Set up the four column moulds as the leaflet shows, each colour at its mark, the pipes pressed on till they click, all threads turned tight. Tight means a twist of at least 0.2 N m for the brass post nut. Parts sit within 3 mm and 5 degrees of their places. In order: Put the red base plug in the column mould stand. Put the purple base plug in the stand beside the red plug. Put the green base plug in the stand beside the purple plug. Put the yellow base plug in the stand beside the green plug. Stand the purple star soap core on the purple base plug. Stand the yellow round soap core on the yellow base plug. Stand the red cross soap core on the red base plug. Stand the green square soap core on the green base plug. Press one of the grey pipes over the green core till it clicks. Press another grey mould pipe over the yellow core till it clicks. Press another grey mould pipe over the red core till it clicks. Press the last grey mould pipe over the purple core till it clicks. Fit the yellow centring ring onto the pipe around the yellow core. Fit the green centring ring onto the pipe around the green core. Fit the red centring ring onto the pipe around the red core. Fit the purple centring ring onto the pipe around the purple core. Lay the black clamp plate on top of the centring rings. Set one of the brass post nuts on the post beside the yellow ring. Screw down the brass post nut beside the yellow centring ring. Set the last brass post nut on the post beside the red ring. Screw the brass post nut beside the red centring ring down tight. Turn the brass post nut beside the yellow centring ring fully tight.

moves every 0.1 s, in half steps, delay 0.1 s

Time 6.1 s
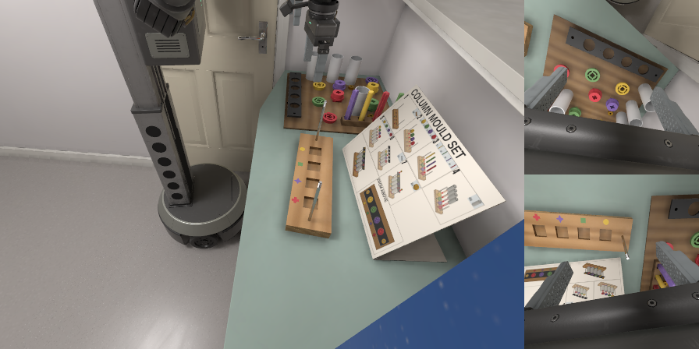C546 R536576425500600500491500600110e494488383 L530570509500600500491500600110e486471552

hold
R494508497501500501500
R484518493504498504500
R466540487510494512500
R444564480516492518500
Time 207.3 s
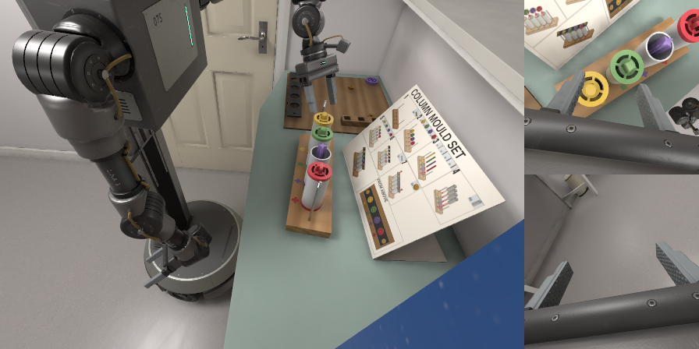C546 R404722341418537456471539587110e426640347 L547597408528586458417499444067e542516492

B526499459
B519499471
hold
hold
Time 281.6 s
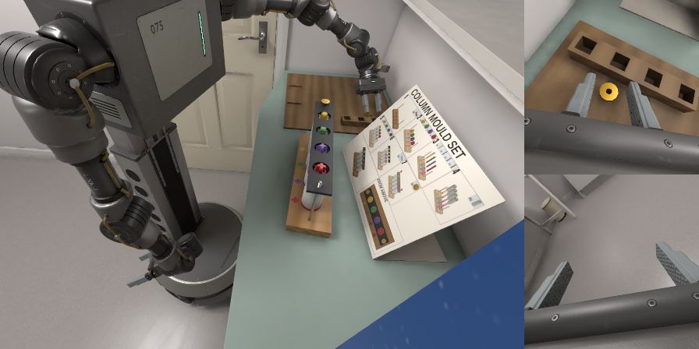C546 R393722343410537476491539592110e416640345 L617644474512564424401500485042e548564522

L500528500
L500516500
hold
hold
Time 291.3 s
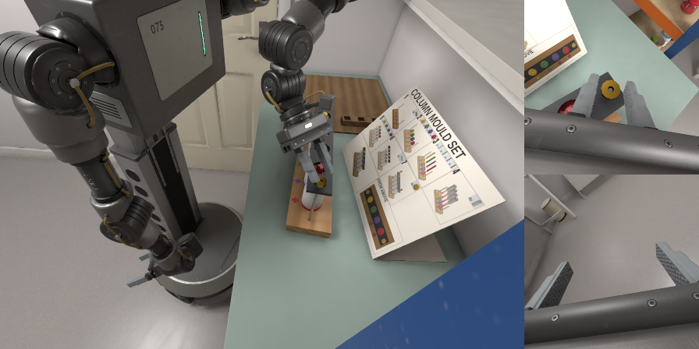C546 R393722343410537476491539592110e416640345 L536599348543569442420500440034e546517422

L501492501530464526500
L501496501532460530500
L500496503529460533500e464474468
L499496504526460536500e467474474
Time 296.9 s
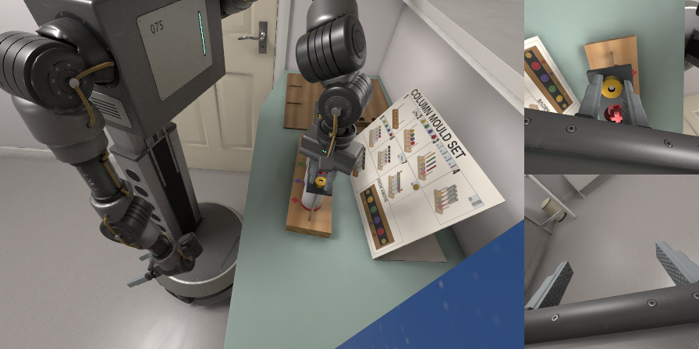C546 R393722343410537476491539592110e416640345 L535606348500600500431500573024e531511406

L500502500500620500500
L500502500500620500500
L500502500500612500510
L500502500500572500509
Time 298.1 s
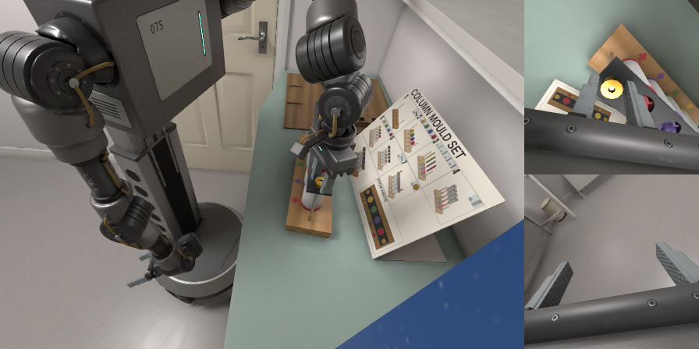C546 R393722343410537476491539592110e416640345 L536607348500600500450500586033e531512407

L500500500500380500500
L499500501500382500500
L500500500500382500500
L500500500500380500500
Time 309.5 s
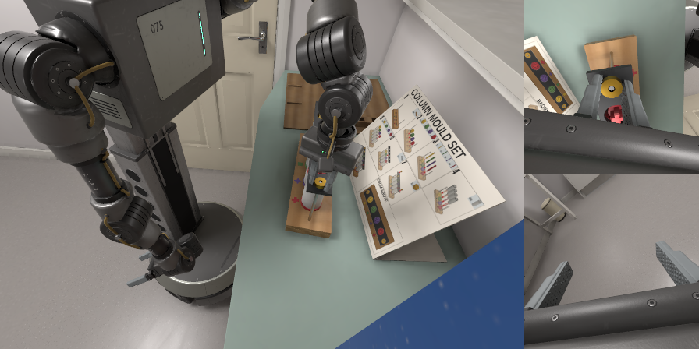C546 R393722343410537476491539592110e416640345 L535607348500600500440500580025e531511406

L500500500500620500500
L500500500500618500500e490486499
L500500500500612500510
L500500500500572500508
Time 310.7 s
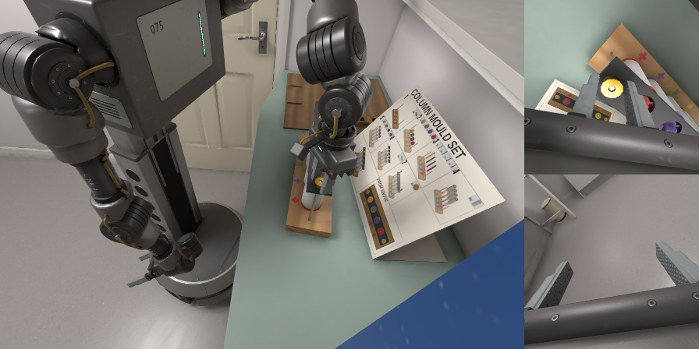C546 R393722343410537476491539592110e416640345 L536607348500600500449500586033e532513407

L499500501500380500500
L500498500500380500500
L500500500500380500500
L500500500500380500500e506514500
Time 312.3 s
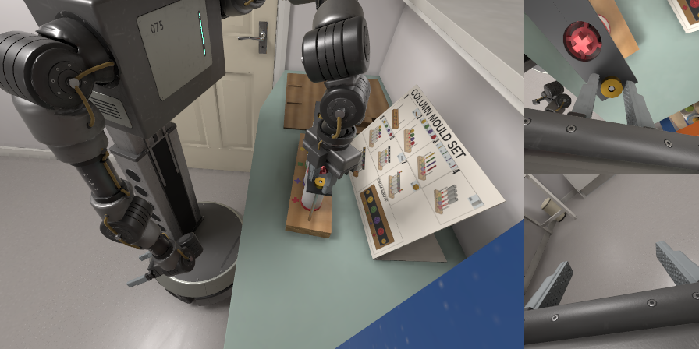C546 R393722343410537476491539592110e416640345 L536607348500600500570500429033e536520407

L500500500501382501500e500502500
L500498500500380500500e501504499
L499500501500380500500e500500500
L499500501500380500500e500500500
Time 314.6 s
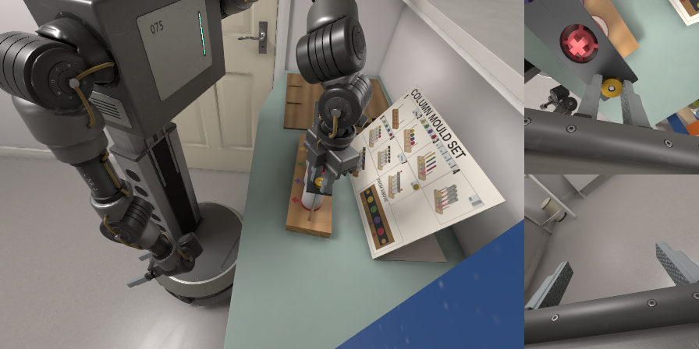C546 R393722343410537476491539592110e416640345 L535607348500600500525500403025e531512406

L500500500500620500500e500502500
L500500500500620500500e500502500
L500500500500618500500e500500500
L500500500500620500500e500498500
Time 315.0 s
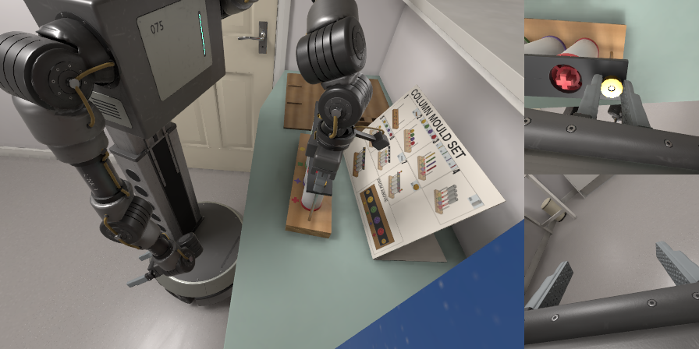C546 R393722343410537476491539592110e416640345 L535607348500600500436500423025e531512406

L500500500500620500500e500500500
L500500500500620500500e501502501
L500500500500620500500e500500500
L500500500500620500500e497496500
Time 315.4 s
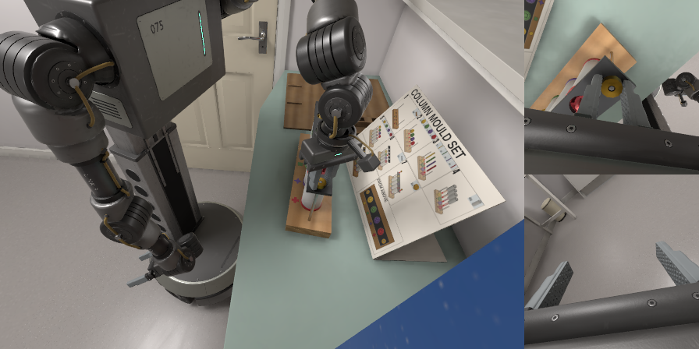C546 R393722343410537476491539592110e416640345 L535607348500600500401500486025e531512406

L500500500500620500500e499498501
L500500500500620500500e501502501
L500500500500618500500e501500501
L500500500500618500500e500500500
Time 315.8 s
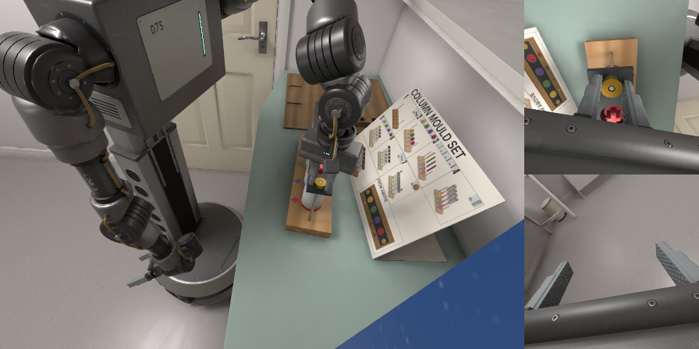C546 R393722343410537476491539592110e416640345 L536607348500600500432500573025e531512406

L500500500499620501500e500500500
L500500500499622501500
L500500500500612500510
L500500500500572500507
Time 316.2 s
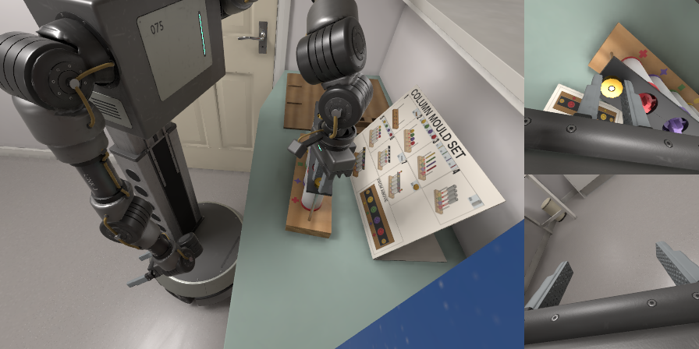C546 R393722343410537476491539592110e416640345 L536607348499600500498500600025e529510406

L500500500500530500500
hold
L500500500500492500500
L500500500500452500500
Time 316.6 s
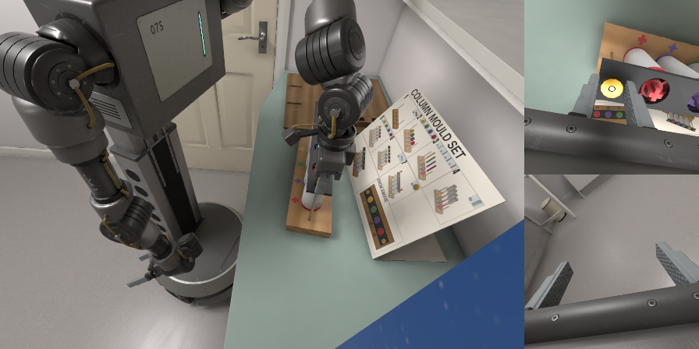C546 R393722343410537476491539592110e416640345 L536607348500600500520500598032e528509406

L500500500500410500500
L499500501500386500500
L501500501500382500500
L500500500500380500500
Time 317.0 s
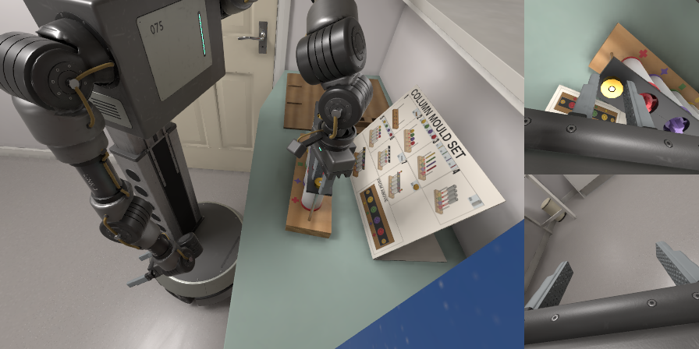C546 R393722343410537476491539592110e416640345 L535607348499600500450500586032e532514407

L500500500500380500500
L500500500501380499500
L500500500501380499500
L499500501500380500500e509514503
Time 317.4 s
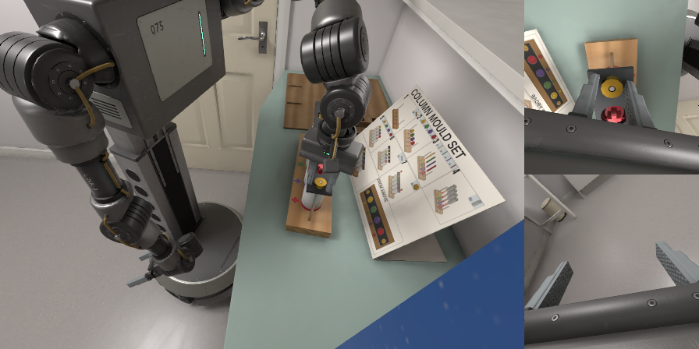C546 R393722343410537476491539592110e416640345 L536607348500600500404500529032e535520407

L500500500500380500500e501502501
L500500500500380500500e499498499
L500500500500382500500e500502500
L499500501500382500500e501500501
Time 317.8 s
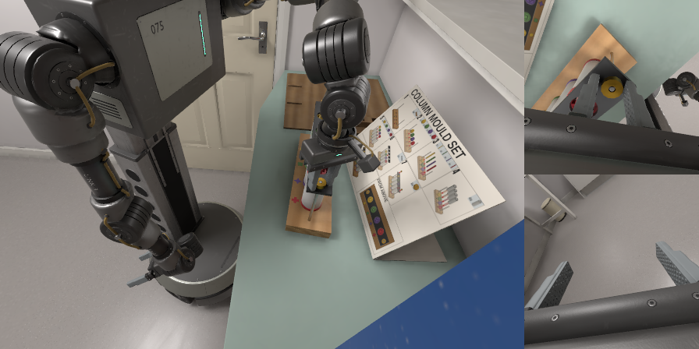C546 R393722343410537476491539592110e416640345 L536607348500600500415500448032e536520407

L499500501500380500500e501500501
L500498500500380500500e500500500
L500500500500380500500e499500499
L500500500500380500500e499500499
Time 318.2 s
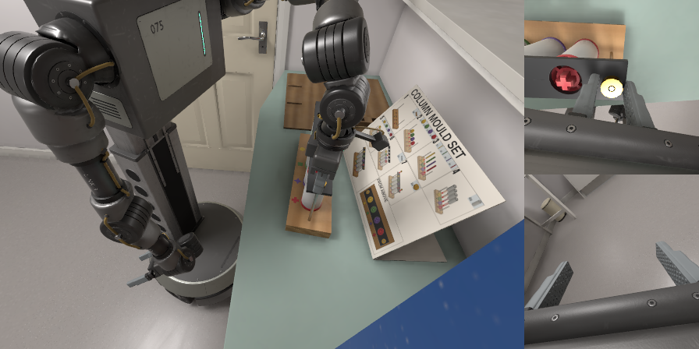C546 R393722343410537476491539592110e416640345 L535607348500600500493500400032e536520407

L500500500500380500500e500500500
L500500500500380500500e499498499
L500500500500380500500e499498499
L500498500500382500500e500502500
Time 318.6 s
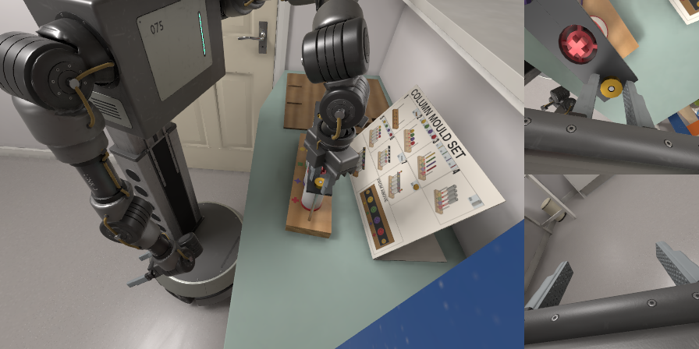C546 R393722343410537476491539592110e416640345 L536607348500600500562500421032e536520407

L500500500500380500500e500502500
L499500501501380501500e500502500
L499500501500380500500e500500500
L500500500500380500500e502498504
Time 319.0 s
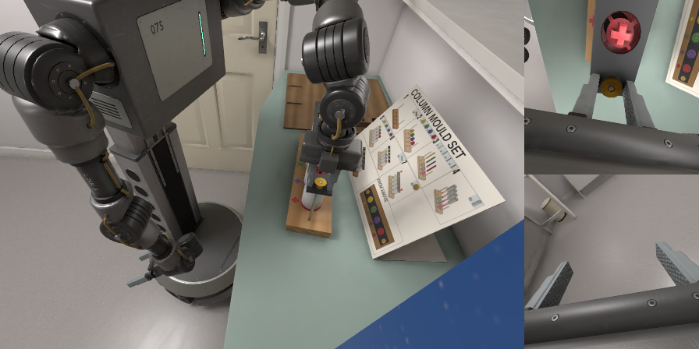C546 R393722343410537476491539592110e416640345 L535607348500600500600500494032e536520407

L500500500500386500484
L500498500500426500500
L500500500500470500500
L500500500
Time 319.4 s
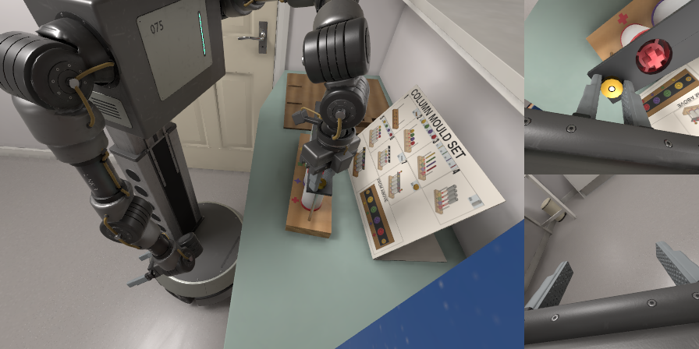C546 R393722343410537476491539592110e416640345 L535607348500600500584500555025e536522407

hold
hold
L500500500499534501500
L500500500499566501500e494478503
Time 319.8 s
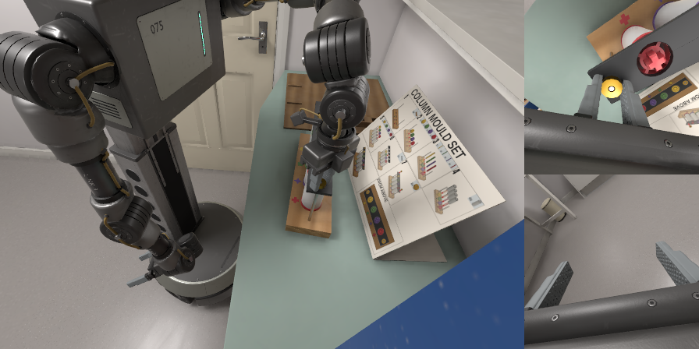C546 R393722343410537476491539592110e416640345 L535607348500600500584500554025e536522407

L500500500500580500490
L500500500500582500500
L500500500500582500500
L500500500500582500500
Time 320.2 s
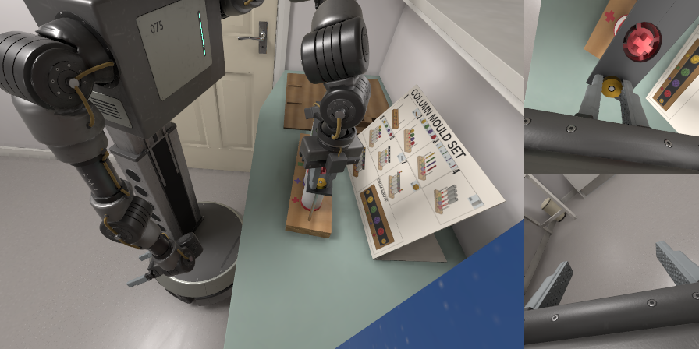C546 R393722343410537476491539592110e416640345 L535607348499600500600501493023e534517407

L500500500500580500500
L500500500500582500500e486476498
L500500500500582500500
L500500500500580500500
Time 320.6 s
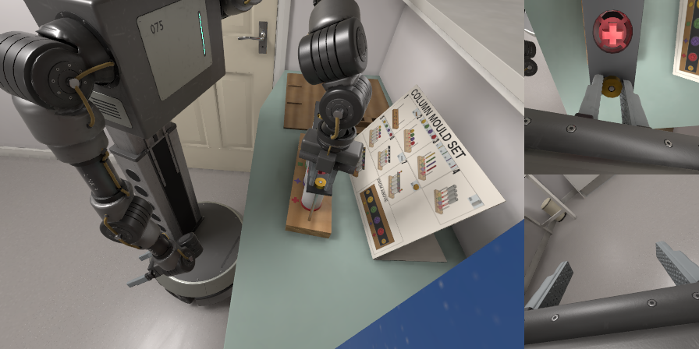C546 R393722343410537476491539592110e416640345 L535607348499600500584501446023e532513406

L500500500500580500500e497496500
L500500500500582500500
L500500500500582500500e501500501
L500500500500582500500e503502503
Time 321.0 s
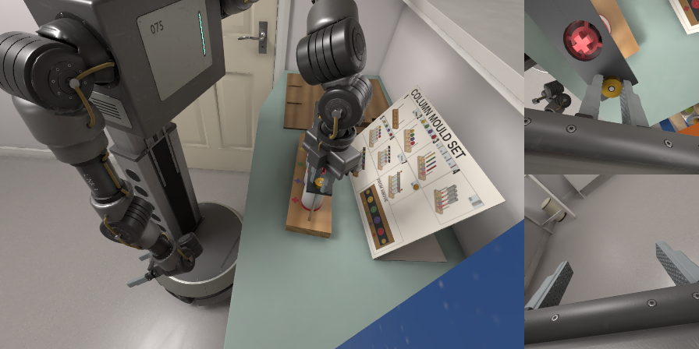C546 R393722343410537476491539592110e416640345 L535607348500600500541500409023e531512406

L500500500500582500500
L500500500500582500500e503502503
L500500500500582500500
L500500500499582501500e504502504
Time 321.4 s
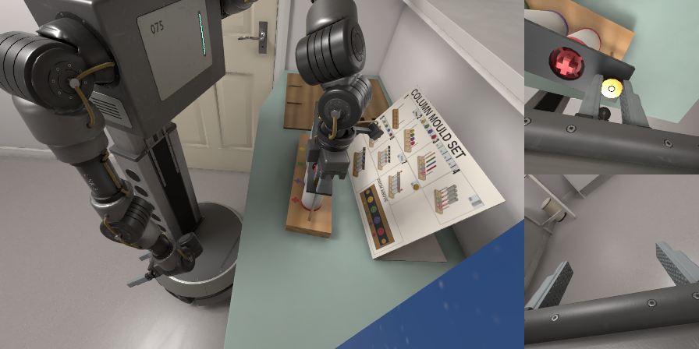C546 R393722343410537476491539592110e416640345 L535607348500600500484500401023e531512406

L500500500499582501500
L500500500499582501500e503502503
L500500500500582500500
L500500500499582501500e506504503
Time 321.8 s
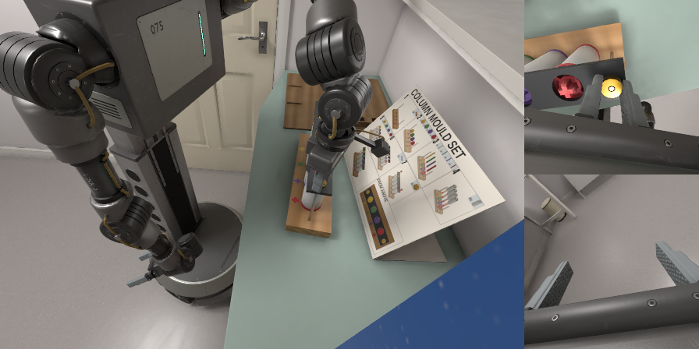C546 R393722343410537476491539592110e416640345 L535607348500600500428500431023e530512406

L500500500499582501500e506504503
L500500500499580501500e506504503
L500500500499580501500e501500501
L500500500499582501500e503500503
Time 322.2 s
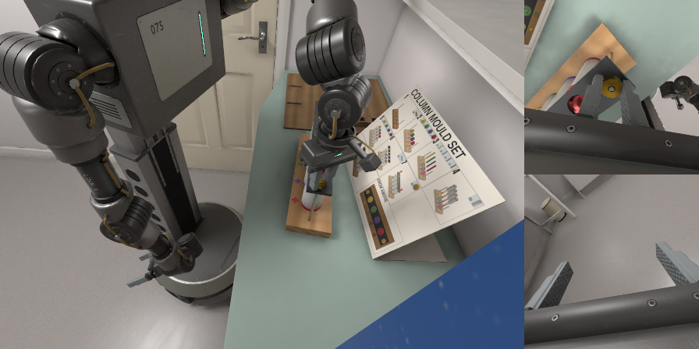C546 R393722343410537476491539592110e416640345 L535607348500600500403500474023e531512406

L500500500499582501500e501500501
L500500500499582501500e501498501
L500500500499582501500e501498501
L500500500500582500500e503502500
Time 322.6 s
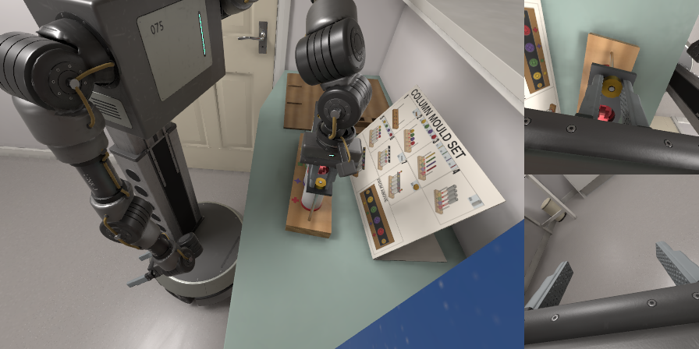C546 R393722343410537476491539592110e416640345 L535607348500600500405500532023e531511406

L500500500500582500500e506506503
L500500500500580500500
L500500500500582500500e500500500
L500500500500582500500
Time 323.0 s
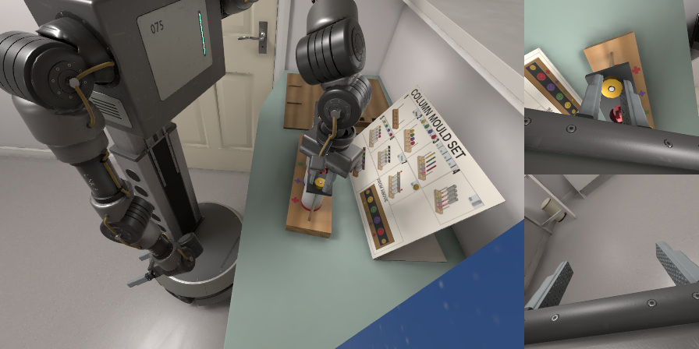C546 R393722343410537476491539592110e416640345 L535607348500600500437500578023e531512406

L500500500500582500500e501502501
L500500500500584500500
L500500500500584500500
L500500500500578500500
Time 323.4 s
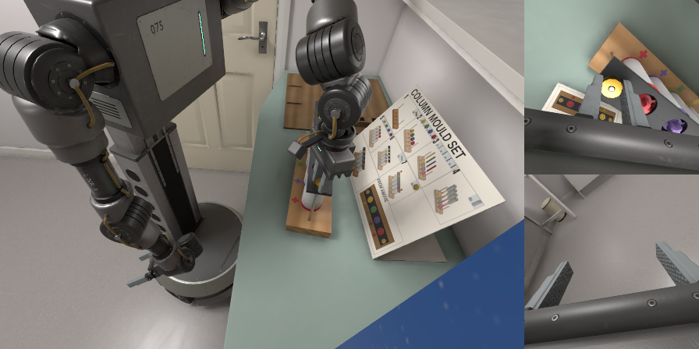C546 R393722343410537476491539592110e416640345 L535607348500600500491500600023e530510406

L500500500500550500500
L500500500500520500500
hold
L500500500500502500500
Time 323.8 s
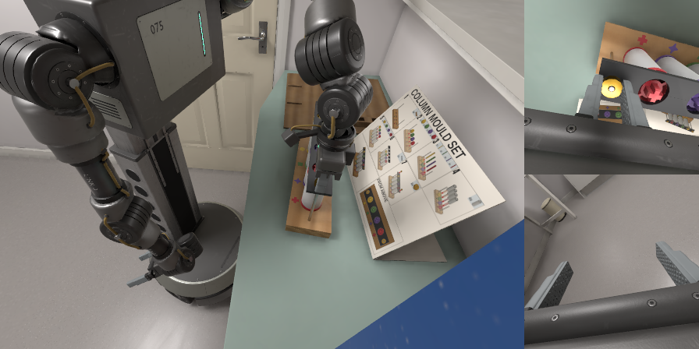C546 R393722343410537476491539592110e416640345 L535607348500600500519500598023e529509406

hold
hold
L500500500500500500510
L500500500500500500509
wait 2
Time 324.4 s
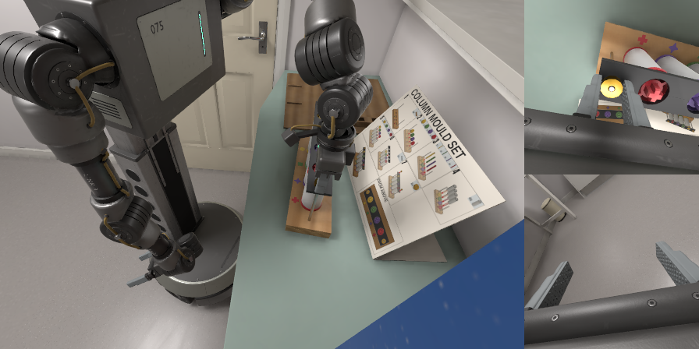C546 R393722343410537476491539592110e416640345 L535607348500600500520500598032e529509406

hold
hold
L500500500500476500500
L500500500500430500500
L500500500500394500500
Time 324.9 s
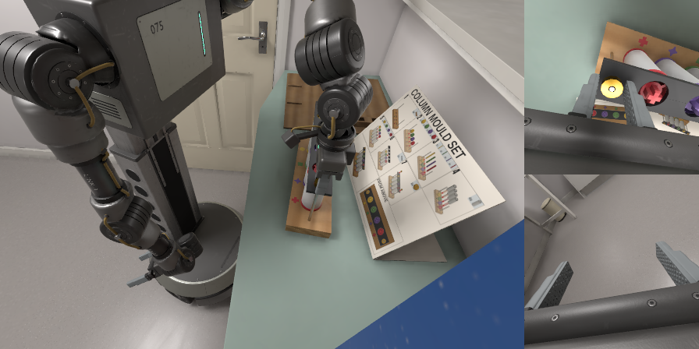C546 R393722343410537476491539592110e416640345 L535607348500600500499500600032e530510406

L501498501500380500500
L501500501500380500500
L499500501500378500500
L499500501500380500500
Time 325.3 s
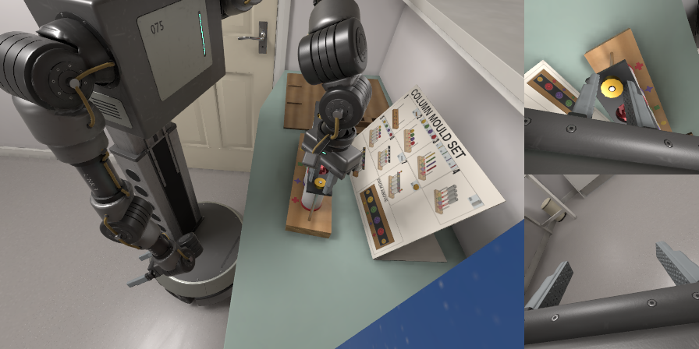C546 R393722343410537476491539592110e416640345 L535607348500600500417500556032e534516407

L500500500500380500500
L500500500500380500500e508520500
L500500500500380500500e501506499
L500500500500380500500e500500500
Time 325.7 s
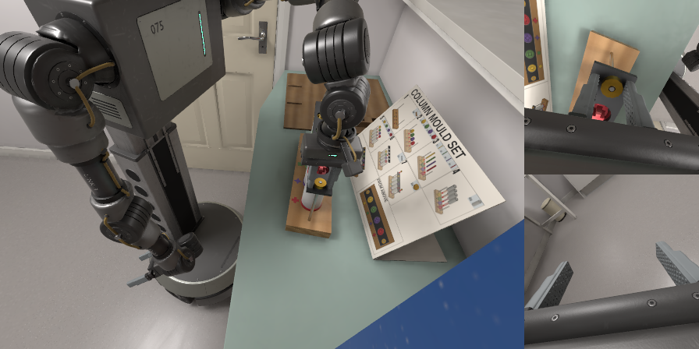C546 R393722343410537476491539592110e416640345 L536607348500600500401500486032e536520407

L499500501500378500500e499498499
L500498500500378500500e499498499
L500500500500378500500e499500499
L500500500500380500500e500500500
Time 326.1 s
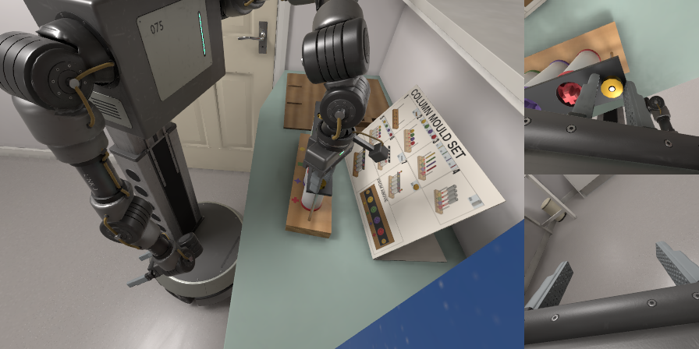C546 R393722343410537476491539592110e416640345 L536607348500600500446500416032e536520407

L500500500500378500500e499498499
L500498500500378500500e499498499
L500500500500378500500e501502501
L500500500500380500500e500502500
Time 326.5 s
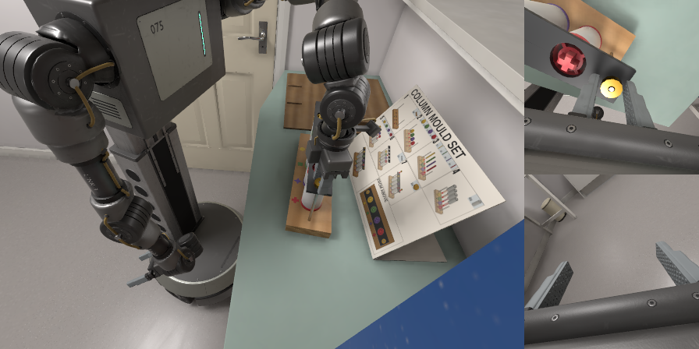C546 R393722343410537476491539592110e416640345 L536607348500600500529500404032e536520407

L500500500500380500500e499500499
L499500501500378500500e501504499
L499500501500378500500e501504499
L500500500501402501484
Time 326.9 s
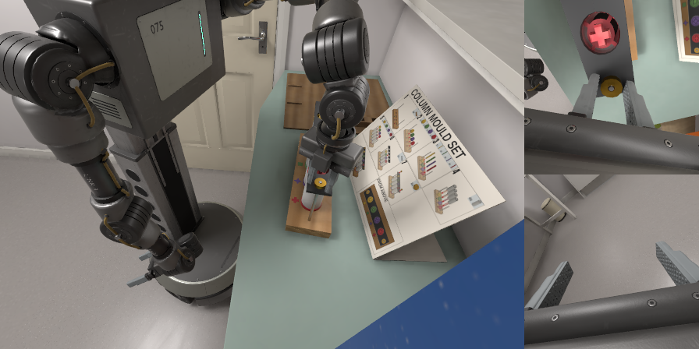C546 R393722343410537476491539592110e416640345 L535607348500600500591500459032e536521407

L500500500500450500500
hold
hold
hold
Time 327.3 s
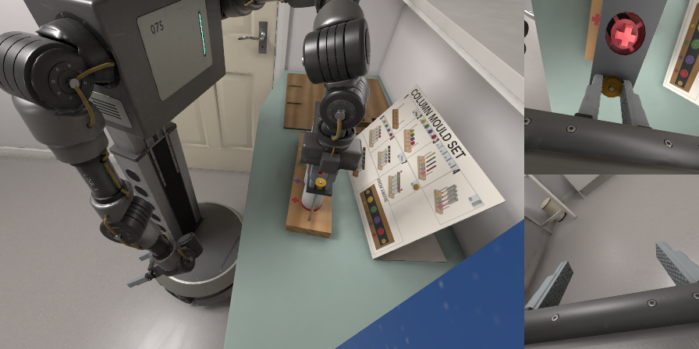C546 R393722343410537476491539592110e416640345 L535607348500600500598500480023e536522407

hold
hold
L501500501500500500490
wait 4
L500500500500534500500e494484500
L500500500500566500500
L500500500500582500500
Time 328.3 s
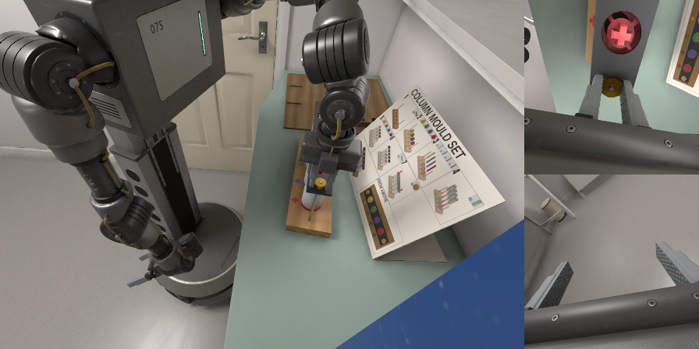C546 R393722343410537476491539592110e416640345 L535607348500600500588500453023e535519407

L501500501500580500500
L501500501500564500500
L501500501500544500500
L501500501500532500500
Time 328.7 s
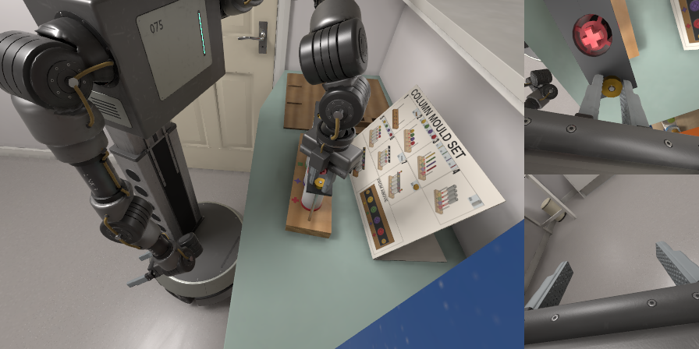C546 R393722343410537476491539592110e416640345 L535607348500600500565500424023e534517407

L501500501500528500500
L501500501500528500500
L501500501500530500500
L501500501500530500500
